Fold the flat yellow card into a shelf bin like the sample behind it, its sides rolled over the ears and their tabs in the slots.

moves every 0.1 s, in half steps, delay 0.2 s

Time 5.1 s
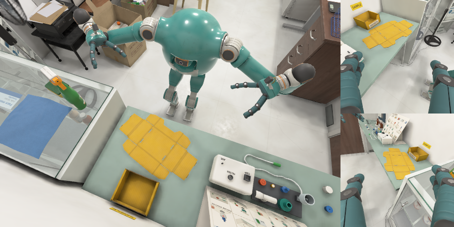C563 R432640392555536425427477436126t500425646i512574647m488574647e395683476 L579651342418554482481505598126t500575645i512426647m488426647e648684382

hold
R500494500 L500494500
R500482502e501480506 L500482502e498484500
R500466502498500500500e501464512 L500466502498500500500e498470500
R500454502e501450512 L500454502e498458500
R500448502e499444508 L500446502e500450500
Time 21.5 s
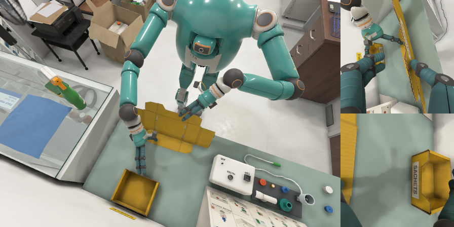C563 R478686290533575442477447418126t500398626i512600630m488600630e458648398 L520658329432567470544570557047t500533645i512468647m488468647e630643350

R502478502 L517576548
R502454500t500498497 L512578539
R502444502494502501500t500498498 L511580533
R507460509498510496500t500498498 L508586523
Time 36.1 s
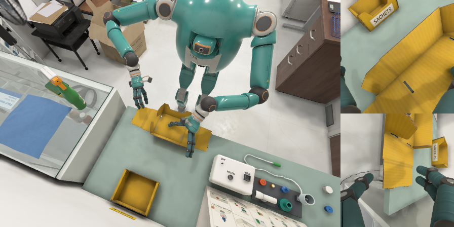C563 R464692360521564426484428433081t500445646i512544647m488544647e420648470 L511693309442561446457533584126t500602626i512399630m488399630e614673363

R493460487t500505500i500493500m500493500
R495450492501508494500t500514499i500486499m500486499
R495450490505518485500t500522497i500480497m500480497
R495456486506526481500t500502500i500505500m500505500
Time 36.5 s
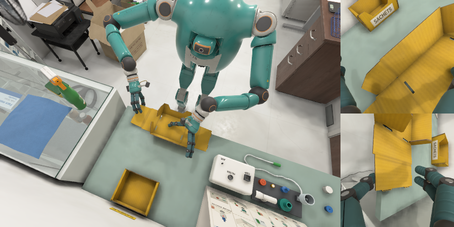C563 R461692354521564426483428433072t500453646i512542647m488542647e420648466 L511693308442561446456533584126t500602625i512399630m488399630e614673363

R498460484506528479500t500493500
R506460479504526481500t500489500
R517456474503520486500t500493500
R537454466503512492500
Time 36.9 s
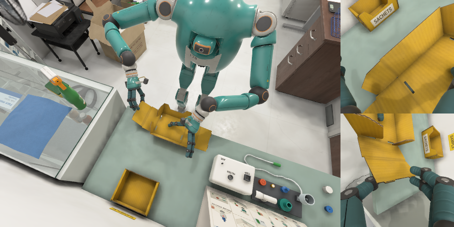C563 R461682353517564425466432434051t500464645i512532646m488532646e420647464 L511693308442561446456533584126t500602625i512399630m488399630e614673363

R554456462 Lt500497503
R566462459t500501500
R563472463
R540486476t500503500e515504452
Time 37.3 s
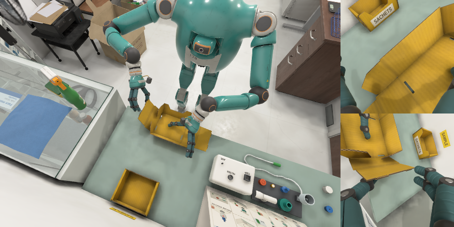C563 R468670346514564425453438438070t500454645i512541646m488541646e422650452 L511693308442561446456533584126t500602625i512399630m488399630e614673363

R509498493e503496490
R465516516t500503500e484492540
R433532533e472486581
R422550544t500502500 Lt500496503
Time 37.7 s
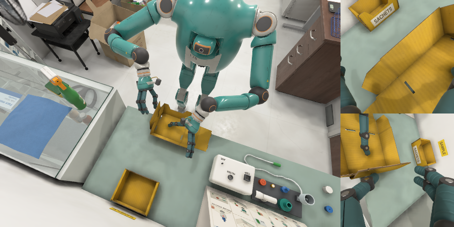C563 R477667341513565425453437438068t500456645i512541646m488541646e425651441 L511693308442561446456533584126t500603625i512399630m488399630e614673363

R428556544
R436568543
R444568540t500499500 L502516496t500496503
R463548528t500499500 L502482496
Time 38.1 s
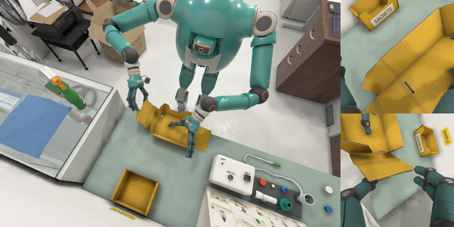C563 R463675350513564425453437438066t500458645i512541646m488541646e421648459 L511693308442561446456533584126t500602625i512399630m488399630e614673363

R483522512 L502448498489500491500
R494506503 L502436504495508490500t500500501
L505458514505518487500t500502498
L508482519512526485500t500503498
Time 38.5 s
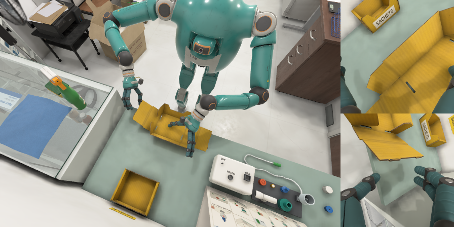C563 R454685356514564425453437438066t500458645i512541646m488541646e420647470 L511688308444561444457536583126t500599628i512399630m488399630e613671361

L506492519516530484500t500502498
L506496519518532484500e500468482
L506498519518532482500
L506498521518532482500
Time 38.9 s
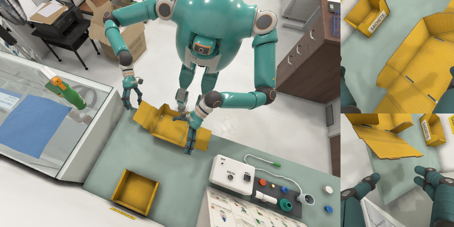C563 R454685356513564425453437438066t500458645i512541646m488541646e420647470 L513682312442571459476533591126t500602626i512399630m488399630e615662356

L506498521516530484500
L506500519516530484500
L506498519518530482500
L506496521518530482500
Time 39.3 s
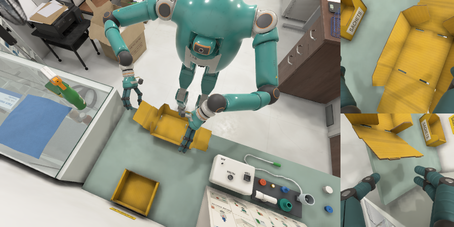C563 R454685356513564425453437438066t500458645i512541646m488541646e420647470 L514681317445581482502523597126t500602626i512399630m488399630e613655352

L506498521518530484500
L506506519517528486500
L506512517513524487500
L505518514507514491500
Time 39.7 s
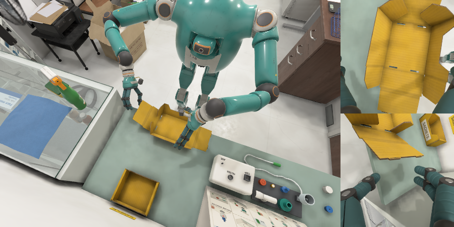C563 R454685356513564425453437438066t500458645i512541646m488541646e420647470 L516681322454589505526508596126t500602626i512399630m488399630e607649350

L503520508
L502516504
L500506500500500500500
hold
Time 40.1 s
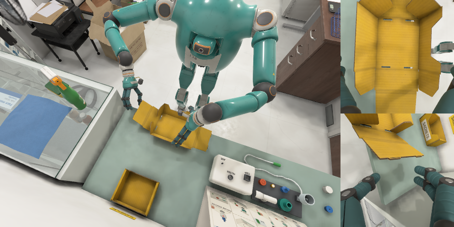C563 R454686356513564425453437438066t500458645i512541646m488541646e420647470 L517683325461591516537500593126t500602626i512399630m488399630e604648350

L500500500
hold
hold
R502500500 L502502500
R502500502
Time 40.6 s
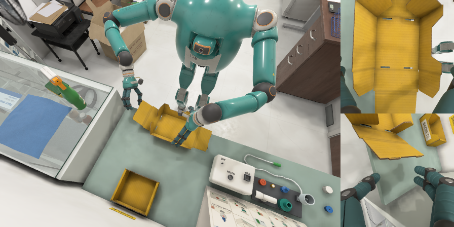C563 R454686356513564425453437438066t500458645i512541646m488541646e420647470 L517684326461591516538500593126t500602626i512399630m488399630e604648350

R502500502
hold
hold
L498516504496500502500
L498532504492500503500
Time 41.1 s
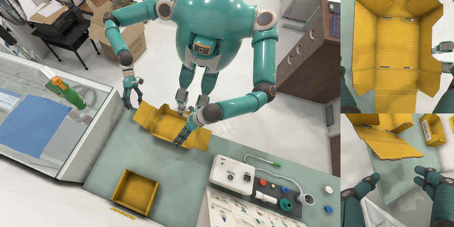C563 R455685356513564425453437438066t500458645i512541646m488541646e420647470 L517684326461591516537500593126t500602626i512399630m488399630e604648350

L500532504494500503500
L500518502
L500510500
Lm500499499
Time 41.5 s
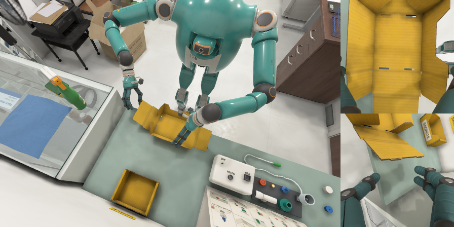C563 R455686356513564425453437438066t500458645i512541646m488541646e420647470 L517689326459590512537504593126t500602626i512399630m488399629e606651351

hold
hold
R502498498 L500504500502500498500i500510506
R504494498 L502504500504500498500i500513508
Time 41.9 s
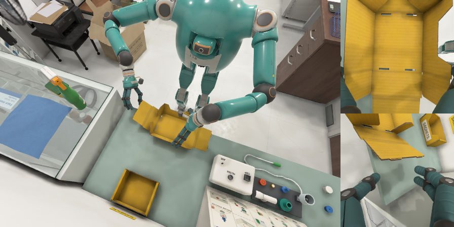C563 R455685356513564425453437438066t500458645i512541646m488541646e420647470 L517690326459590512537505593126t500602625i512399630m488398629e607652351

R506492497 L504502500i500513508
R506494497 L506502499506500497500i500512508
R506494495 L508500499i500512508
R506494495 L506498499t500497503i500502501m500502502
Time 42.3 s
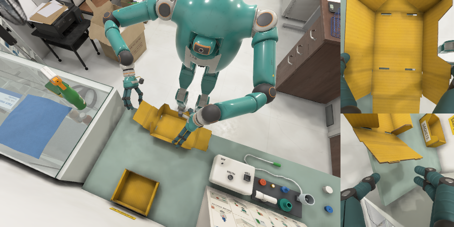C563 R455685356513564425453437438066t500458645i512541646m488541646e420647470 L517690326460591513538504593126t500602625i512409636m488397628e606651351

R506494497 L504500500t500496503i500503500m500503502
R506494497 L504500500t500496503i500502500
R506492495 Lt500496503i500504502m500504502
R506494495 L502500498i500504503
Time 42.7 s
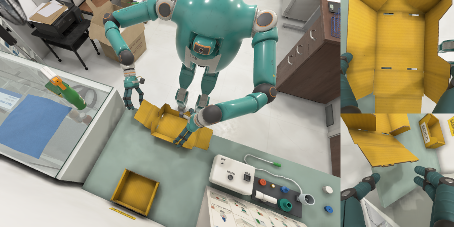C563 R457683355513565425453437438066t500458645i512541646m488541646e420648468 L518689326460591514538502593126t500600627i512413638m488400630e606651351

R506494495 Li500505503m500502502
R507492493 Lt500497502
R509490493 Lt500497502m500502501
R507490491 Lt500496503m500503502
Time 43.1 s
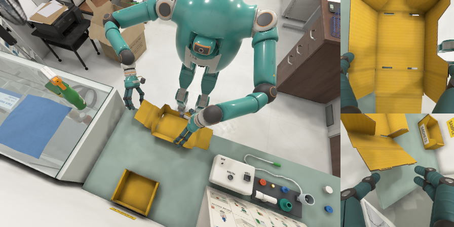C563 R458682354513565425453437438066t500458645i512541646m488541646e420648467 L519689325460591514538502593126t500598629i512415639m488402631e607651350

R507490491 L500502500502500500500
R507490491 Lt500498502m500503502
R507492491
R507492491 Li500504502m500503502
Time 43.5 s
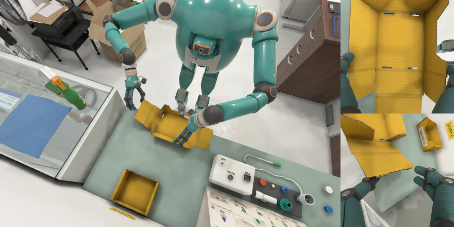C563 R459679352514564425453437438066t500458645i512541646m488541646e420648464 L519689325460591514538502593126t500596630i512415639m488402632e607651350

R507490491
R507490491
R507490491 L500502502504500498500i500504503
R507492493
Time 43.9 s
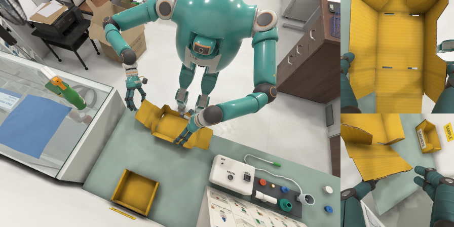C563 R461677351513564425453437438066t500458645i512541646m488541646e420649462 L519689325460591514538502593126t500596631i512415639m488403632e607651350

R506496495 Li500505503m500504503
Li500506503
Lm500505503
Lm500504503
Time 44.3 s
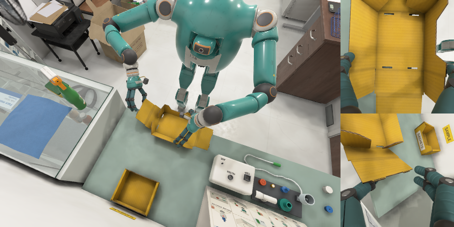C563 R462676349514564425453438438066t500458645i512541646m488541646e421649459 L519689325461591515538501593126t500595631i512415640m488403632e606650350

hold
Li500504502m500503502
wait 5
Li500505502
hold
hold
Lt500497502i500503502
hold
hold
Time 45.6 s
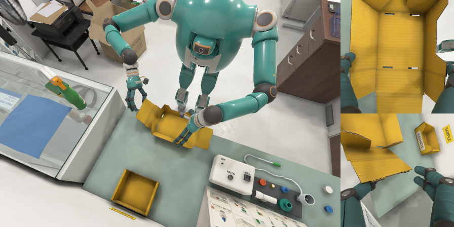C563 R462676349513564425453437438066t500458645i512541646m488541646e421649459 L519689325461591515538501593126t500595631i512416640m488404633e606650350

Lt500499501i500504502
hold
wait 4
R495508507 L496500502i500502501m500502501
R492514515 L494496503t500499500i500499500m500500501
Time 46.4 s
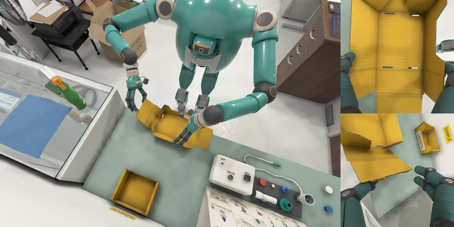C563 R462676349513564425453437438066t500458645i512541646m488541646e421649459 L519689325461591515538501593126t500594632i512416641m488404633e606650350

R492516517 L494492505499500492500t500502499i500498499m500498499
R492514515 L498490502494498485500t500504497i500496497m500496497
R495508509 L500492502489498475500t500505495i500495496m500495496e465476496
L500496502487500467500t500505496i500488492
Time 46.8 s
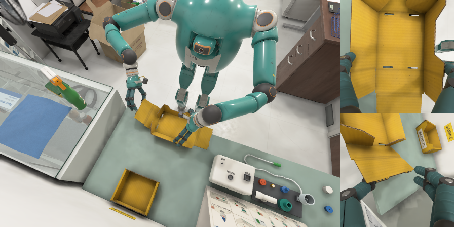C563 R461678351514565425453438438066t500458645i512541646m488541646e420649463 L518688325462591515538500593126t500594632i512416641m488404633e605649350

L498496504484500463500t500504497i500484490m500497498
L500496502484500465500t500503498
L500498502490500477500
L502500502497500488500t500501499
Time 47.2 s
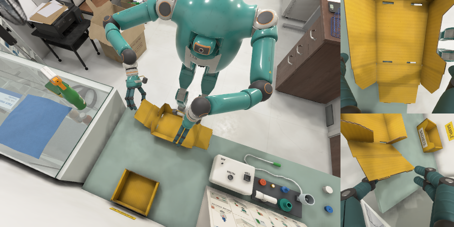C563 R460679353513564425453437438066t500458645i512541646m488541646e420649464 L518687326484599505537501593126t500600627i512404633m488399630e596643349

L502500500500500496500
L500500500
hold
hold
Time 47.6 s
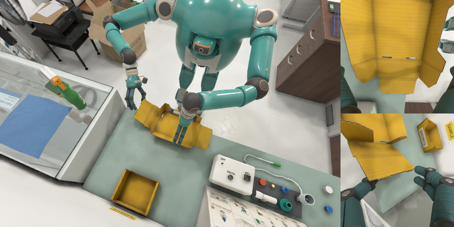C563 R460679353513564425453437438066t500458645i512541646m488541646e420649464 L519686326495600501537501593126t500601626i512397629m488398629e591639349

L500514496502500498500
L501526494506500495500
L500526496
L500518500
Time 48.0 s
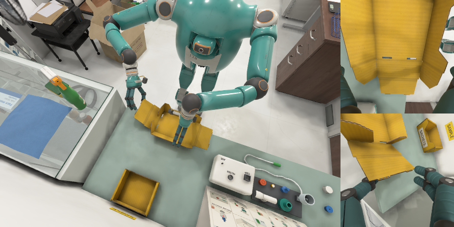C563 R460679353513564425453437438066t500458645i512541646m488541646e420649464 L519688326496600502537500593126t500602626i512397629m488398629e591640350

L500510500
hold
hold
L500500500i500505503
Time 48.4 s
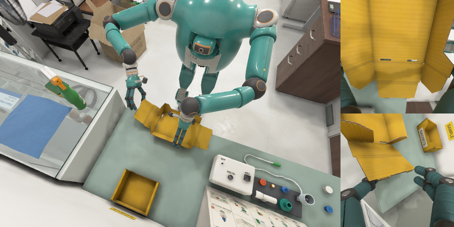C563 R460679353513564425453437438066t500458645i512541646m488541646e420649464 L519691326497600503537498593126t500602625i512397629m488398629e590641350

R502500500 L500496500i500514508
R504498500 L500494500t500498501i500501500m500502501
R504498500 L502494502t500495504m500503503
R504498500 L502494502t500494504i500499500m500504503
R504498500 L500494500t500495504i500502502m500504503
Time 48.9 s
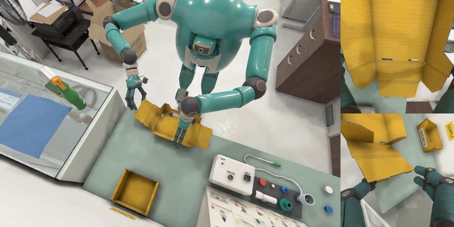C563 R461679353513565425453438438066t500458645i512541646m488541646e420649464 L519690326497600503537498593126t500601626i512402632m488400630e590641350

R504498500 L498494500t500496503i500504503m500504503
R504498500 L500496502t500496504i500504503m500504503
L500496502t500496504i500504503m500504503
R502498502 L500496500t500496503i500504502m500504502
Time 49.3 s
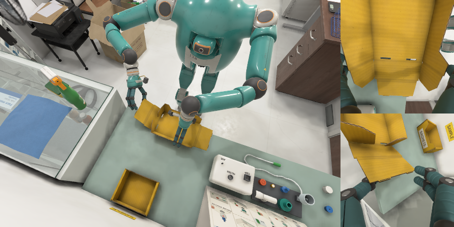C563 R462679353513564425453437438066t500458645i512541646m488541646e421649463 L519689326497600503537498593126t500595630i512403633m488403633e590640350

R502498502 L500498500t500495503i500505503m500505503
Lt500495503i500506503m500505503
Lt500495504i500506503m500505503
Lt500493505i500508504m500508504
